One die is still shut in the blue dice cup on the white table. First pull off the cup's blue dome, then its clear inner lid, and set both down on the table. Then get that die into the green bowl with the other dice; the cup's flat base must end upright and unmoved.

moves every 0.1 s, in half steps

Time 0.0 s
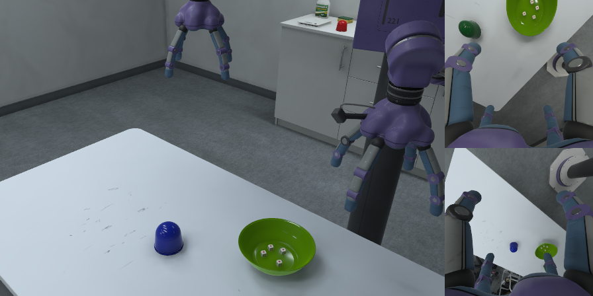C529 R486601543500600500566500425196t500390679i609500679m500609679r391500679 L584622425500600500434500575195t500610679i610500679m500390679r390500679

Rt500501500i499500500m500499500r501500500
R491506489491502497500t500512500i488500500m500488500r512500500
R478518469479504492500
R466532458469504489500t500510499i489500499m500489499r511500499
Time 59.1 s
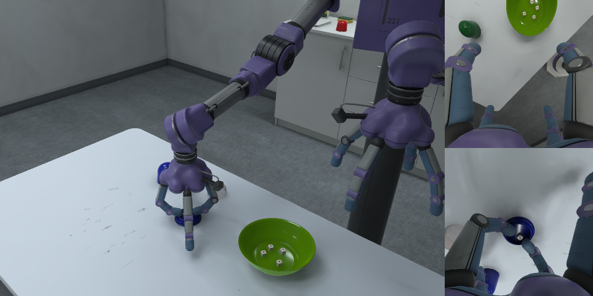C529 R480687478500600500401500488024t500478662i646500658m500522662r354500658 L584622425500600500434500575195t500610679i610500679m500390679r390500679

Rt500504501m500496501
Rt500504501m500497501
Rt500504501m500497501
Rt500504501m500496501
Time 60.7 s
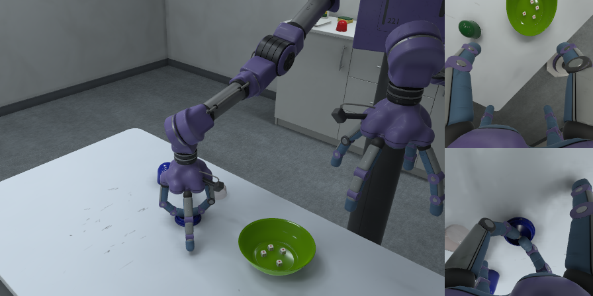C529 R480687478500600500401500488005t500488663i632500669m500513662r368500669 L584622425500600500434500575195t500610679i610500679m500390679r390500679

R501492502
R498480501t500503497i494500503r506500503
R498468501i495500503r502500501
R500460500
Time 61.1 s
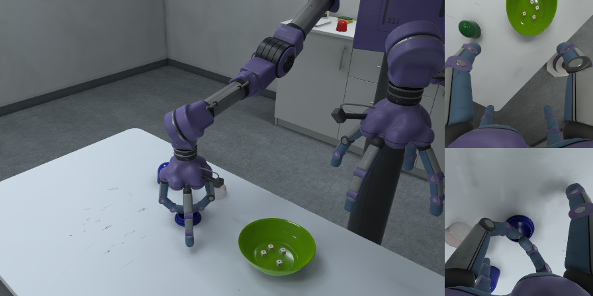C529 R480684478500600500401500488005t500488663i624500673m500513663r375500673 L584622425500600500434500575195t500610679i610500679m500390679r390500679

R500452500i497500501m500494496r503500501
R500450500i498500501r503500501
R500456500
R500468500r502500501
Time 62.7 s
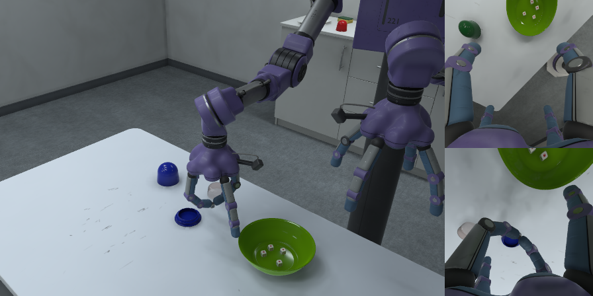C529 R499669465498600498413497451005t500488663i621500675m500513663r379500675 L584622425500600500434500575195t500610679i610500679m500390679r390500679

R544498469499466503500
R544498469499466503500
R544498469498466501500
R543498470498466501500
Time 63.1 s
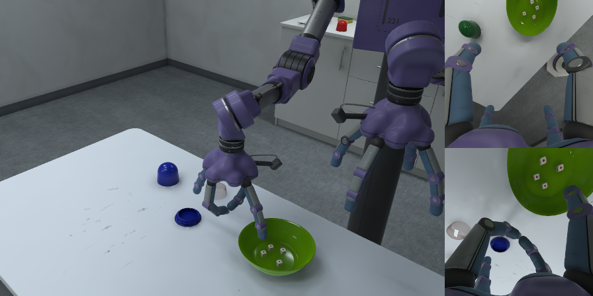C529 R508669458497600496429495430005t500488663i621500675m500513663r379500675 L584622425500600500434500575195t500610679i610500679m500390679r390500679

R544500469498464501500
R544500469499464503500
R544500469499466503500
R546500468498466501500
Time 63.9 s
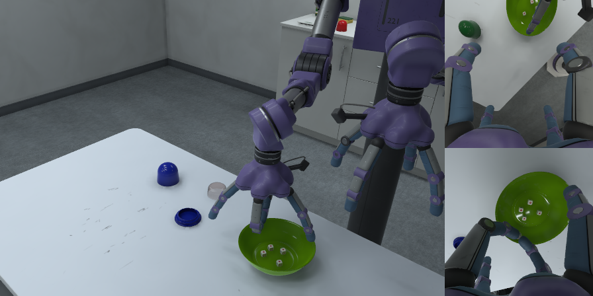C529 R528669445497600493472492404005t500488663i621500675m500513663r379500675 L584622425500600500434500575195t500610679i610500679m500390679r390500679

R543504470498476501500
R534504476498484501500
R522502486500492500500
R512500492500496500500
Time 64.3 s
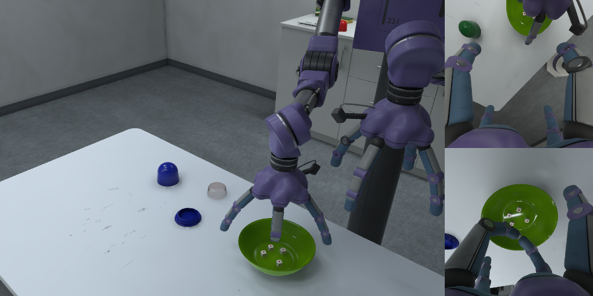C529 R536670440497600492485492401005t500488663i621500675m500513663r379500675 L584622425500600500434500575195t500610679i610500679m500390679r390500679

hold
hold
hold
R501522502
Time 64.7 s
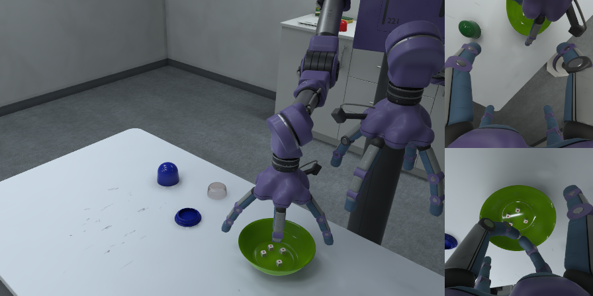C529 R536670439497600492486492401005t500488663i621500675m500513663r379500675 L584622425500600500434500575195t500610679i610500679m500390679r390500679

R505544504
R503554505
R501548502
R500540500
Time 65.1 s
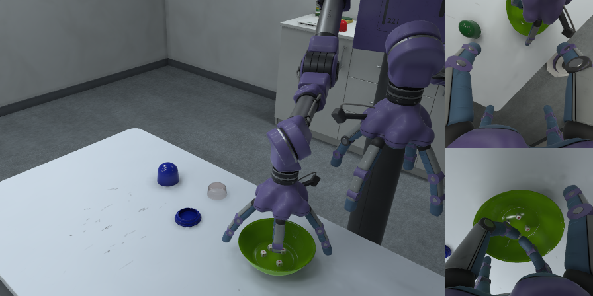C529 R537680440497600492486492401005t500488663i621500675m500513663r379500675 L584622425500600500434500575195t500610679i610500679m500390679r390500679

R500534500
R500528500
R500520500
R500510500
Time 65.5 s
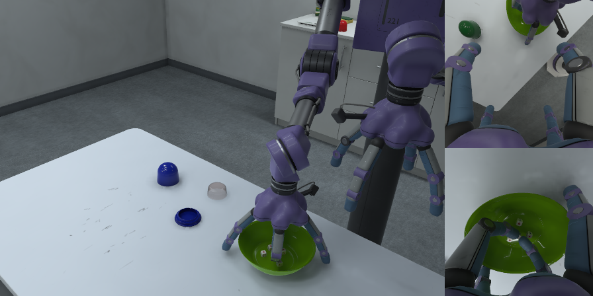C529 R537686440497600492486492401005t500488663i621500675m500513663r379500675 L584622425500600500434500575195t500610679i610500679m500390679r390500679

hold
hold
hold
Rt500501499m500497498
Rt500499500m500499500
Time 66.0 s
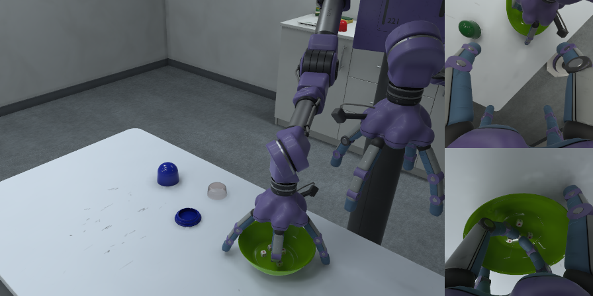C529 R537686440497600492486492401005t500488663i621500675m500513663r379500675 L584622425500600500434500575195t500610679i610500679m500390679r390500679

Rt500498500m500502500
Rt500496500m500505500
Rt500494500i507500496m500506500r493500496
Ri516500490r485500491
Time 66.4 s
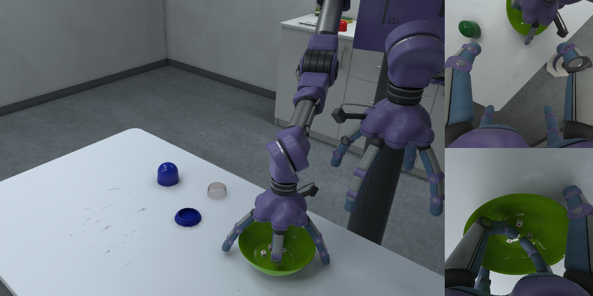C529 R537686440497600492486492401013t500484663i622500674m500517662r378500674 L584622425500600500434500575195t500610679i610500679m500390679r390500679

Ri516500490r484500490
Ri516500489r485500490
R502492499i511500492r488500491
R500474500i507500494
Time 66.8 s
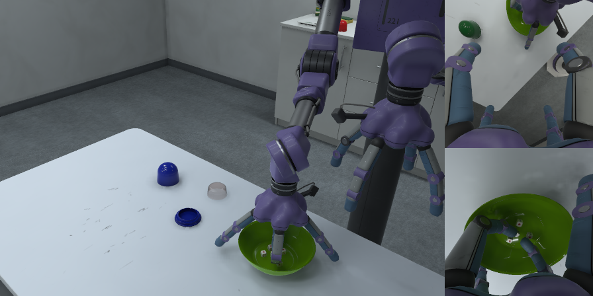C529 R537686440497600492486492401018t500481663i642500661m500519663r359500662 L584622425500600500434500575195t500610679i610500679m500390679r390500679

R498454501i503500497r496500496
R498438504i503500497r498500498
R484436515i505500496
R462446536500502500500
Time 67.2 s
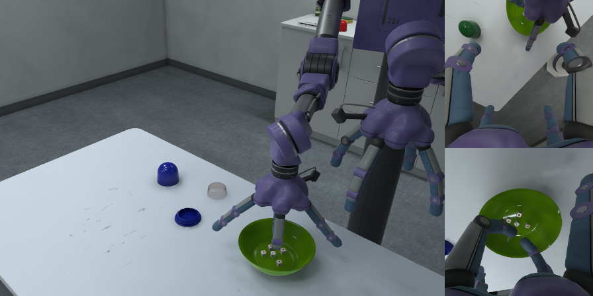C529 R536674441497600491486491401018t500481663i643500660m500519663r355500658 L584622425500600500434500575195t500610679i610500679m500390679r390500679

R440466558497504499500i503500497
R428486570493508500500
R423500576491510501500
R424506577491510501500
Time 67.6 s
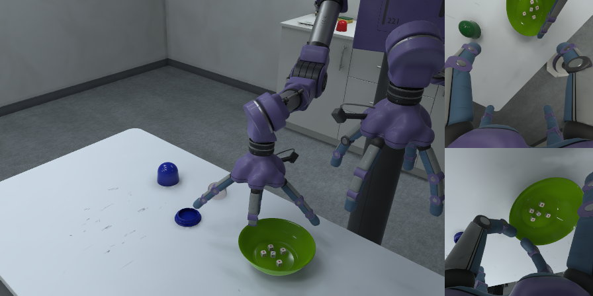C529 R524669452496599487482487403018t500481663i646500657m500519663r355500658 L584622425500600500434500575195t500610679i610500679m500390679r390500679

R424506577491510501500
R423504576489512502500
R423504573489512502500
R426504574489512502500
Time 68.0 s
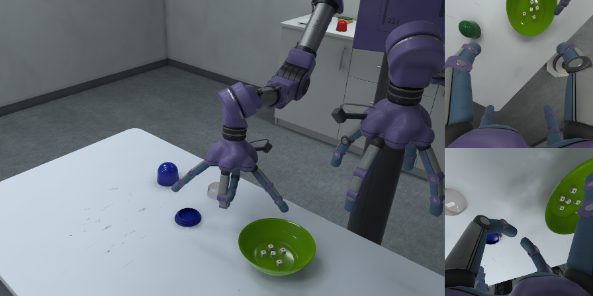C529 R505670470493598480473478406018t500481663i646500657m500519663r355500658 L584622425500600500434500575195t500610679i610500679m500390679r390500679

R430504569491510501500
R435504565491508501500
R441506557494506502500
R449510550496506500500
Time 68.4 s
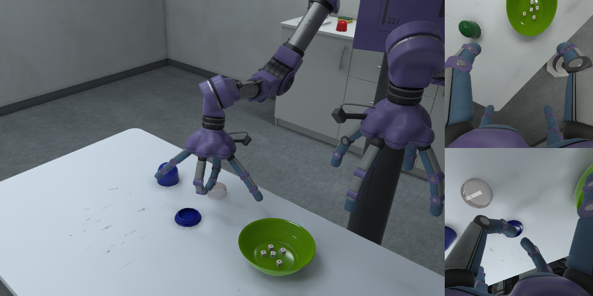C529 R491671484490596474468472409018t500481663i646500657m500519663r355500658 L584622425500600500434500575195t500610679i610500679m500390679r390500679

R461516539
R472526527498502501500
R484528515
hold
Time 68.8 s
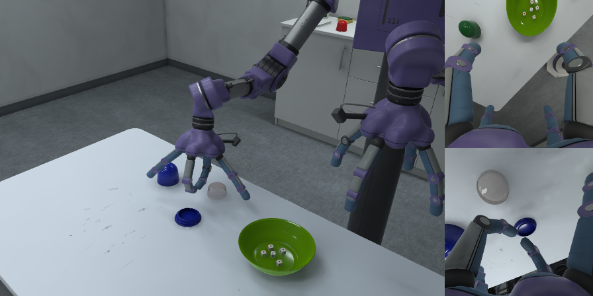C529 R485676490490596473466471410018t500481663i646500657m500519663r355500658 L584622425500600500434500575195t500610679i610500679m500390679r390500679

R498502501
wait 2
Ri500500499r499500498
Ri490500507r509500507
Ri479500515r521500515
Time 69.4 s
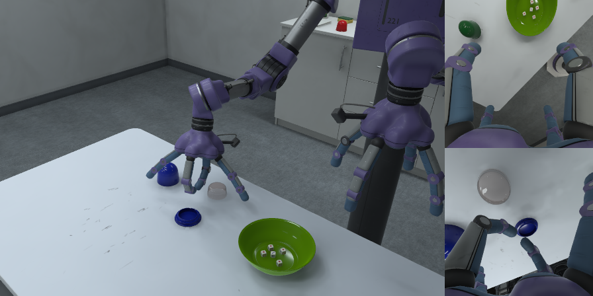C529 R485676490490596473466471410018t500481663i645500658m500519663r355500658 L584622425500600500434500575195t500610679i610500679m500390679r390500679

Ri479500514r521500514
Ri478500513r522500513
Ri477500511r523500511
Ri477500509r523500509
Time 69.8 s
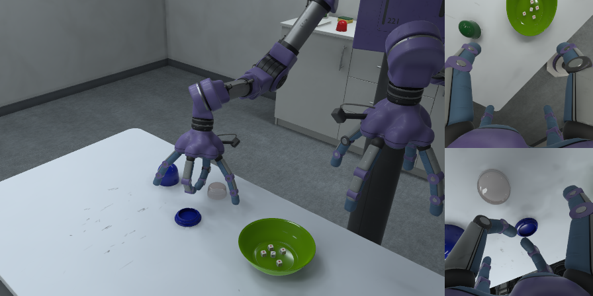C529 R485676490490596473466471410018t500481663i617500676m500519663r383500676 L584622425500600500434500575195t500610679i610500679m500390679r390500679

Ri476500508r524500508
Ri476500506r524500506
Ri476500505r524500505
Ri476500503r524500503
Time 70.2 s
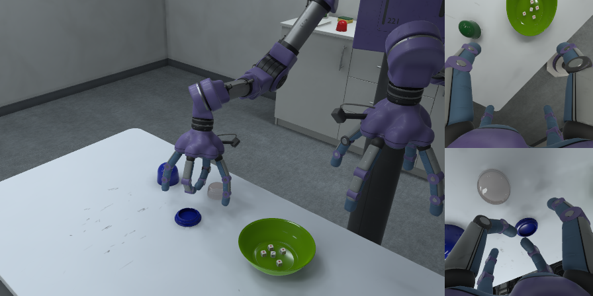C529 R485676490490596473466471410018t500481663i588500685m500519663r412500685 L584622425500600500434500575195t500610679i610500679m500390679r390500679

Ri476500501r524500501
Ri476500500r524500500
Ri492500498r508500498
Ri476500497r524500497
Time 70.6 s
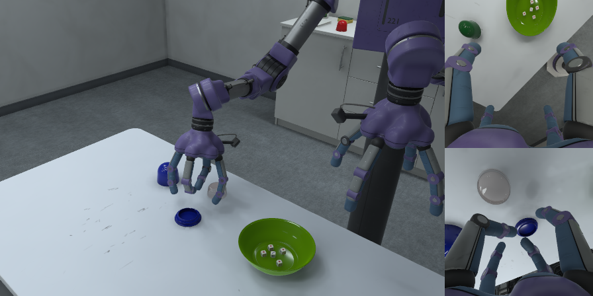C529 R485676490490596473466471410018t500481663i561500686m500519663r439500686 L584622425500600500434500575195t500610679i610500679m500390679r390500679

Ri477500496r524500496
Rr521500496
Ri481500496r519500495
Ri486500497r514500497
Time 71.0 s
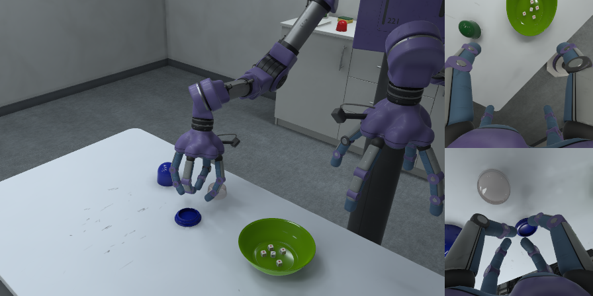C529 R485676490490596473466471410018t500481663i538500682m500519663r463500681 L584622425500600500434500575195t500610679i610500679m500390679r390500679

Rr510500498
hold
Ri498500499
hold
hold
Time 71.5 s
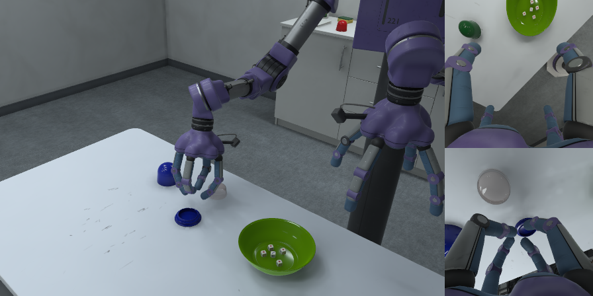C529 R485676490490596473466471410018t500481663i527500679m500519663r472500679 L584622425500600500434500575195t500610679i610500679m500390679r390500679

R500520500
R499540498
R500546496
R497536492
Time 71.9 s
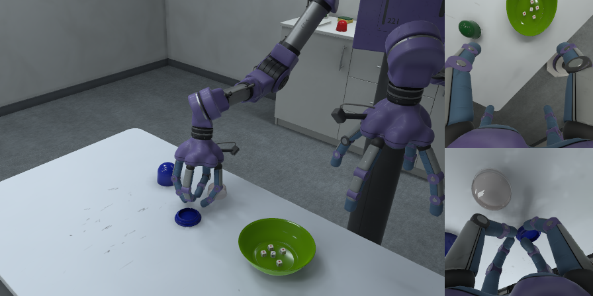C529 R484683489490596473466471410018t500481663i527500679m500519663r472500679 L584622425500600500434500575195t500610679i610500679m500390679r390500679

R496522486
R493510478
R488504467
R483502459
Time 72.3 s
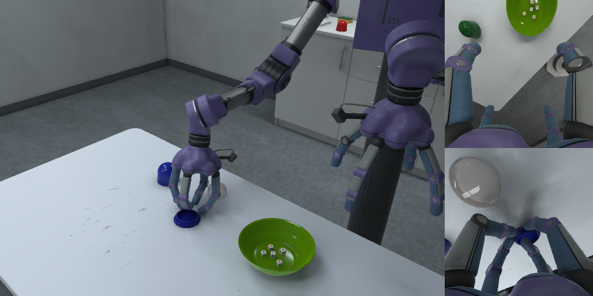C529 R482686484490596473466471410018t500481663i527500679m500519663r472500679 L584622425500600500434500575195t500610679i610500679m500390679r390500679

R480500446
R477498439
R475498435
R473500436
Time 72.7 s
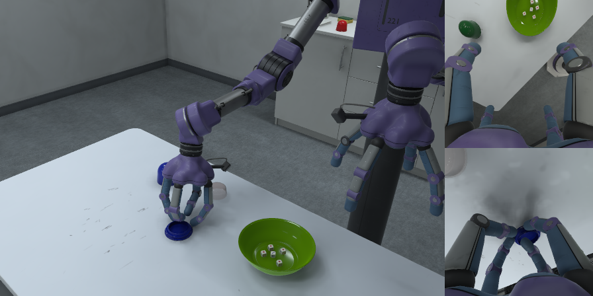C529 R477686471490596473466471410018t500481663i527500679m500519663r472500679 L584622425500600500434500575195t500610679i610500679m500390679r390500679

R476500440
R480498446
R484498460
R489498472
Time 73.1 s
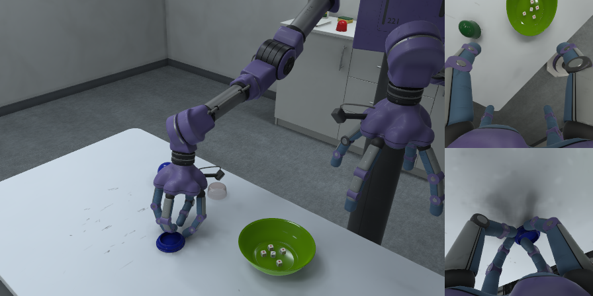C529 R474686461490596473466471410018t500481663i527500679m500519663r472500679 L584622425500600500434500575195t500610679i610500679m500390679r390500679

R494500483
R496500491
hold
hold
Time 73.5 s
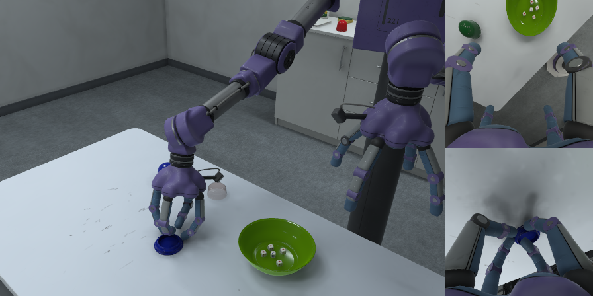C529 R473686459490596473466471410018t500481663i527500679m500519663r472500679 L584622425500600500434500575195t500610679i610500679m500390679r390500679

R500500500
hold
hold
R503482508t500484504i577500503m500519505r423500503
R505464516t500481505i619500479r382500478
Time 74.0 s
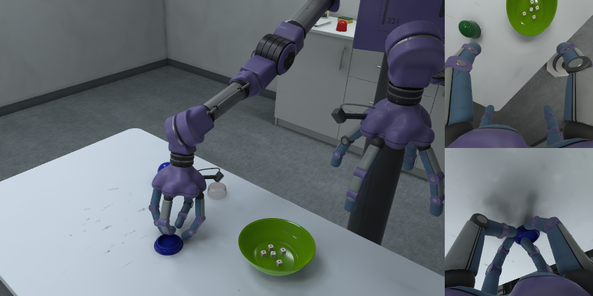C529 R473684459490596473466471410024t500478664i540500684m500522664r459500684 L584622425500600500434500575195t500610679i610500679m500390679r390500679

R510448527502500499500
R512438533505500497500t500494501i549500477m500506501
R515428538509500496500i514500489r482500487
R515424542513500494500i505500496
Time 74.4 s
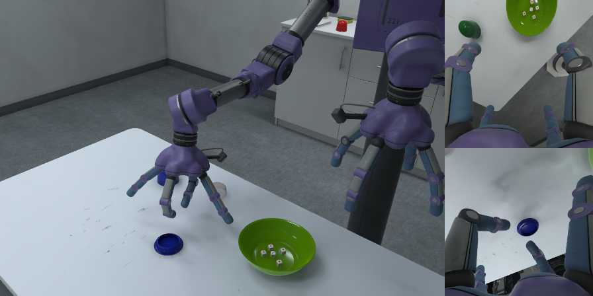C529 R476672466490597476466474410055t500463668i638500665m500537667r355500658 L584622425500600500434500575195t500610679i610500679m500390679r390500679

R514428541515500493500i506500495
R512434537515500493500i505500496
R513442532513500494500i504500497
R511450528509500496500
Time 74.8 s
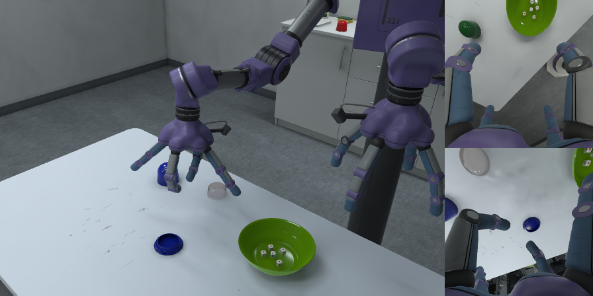C529 R479657474493599484465483408055t500463667i644500659m500537667r354500658 L584622425500600500434500575195t500610679i610500679m500390679r390500679

R505468518
R500488507503500498500
R500498500
hold
